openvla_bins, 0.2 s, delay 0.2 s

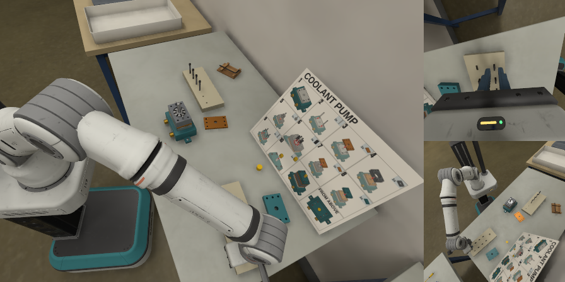R 84 299 580, -5 56 83, -96 21 -20, 17. Base. Camera 693, 5 -56 -83

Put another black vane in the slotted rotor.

128 130 132 128 128 128 39 128 128 128
